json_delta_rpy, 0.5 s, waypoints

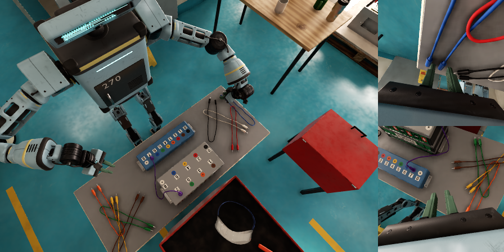R 368 -292 187, 37 28 -89, 61 -79 0, 19. L 355 492 23, -57 -9 -82, 17 -99 0, 27. Base. Camera 734 -132 1149, -29 26 -92, 63 77 2

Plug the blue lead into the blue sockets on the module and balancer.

{"right": {"position": {"x": -0.1, "y": 0.9, "z": 0.2}}, "left": {"position": {"x": -0.3, "y": -0.1, "z": -7.9}, "rotation": {"roll": 0.0, "pitch": 0.0, "yaw": -0.1}, "grip": 0.00}, "base": {"forward": 0.1, "left": 0.0, "turn_left": 0.0}}
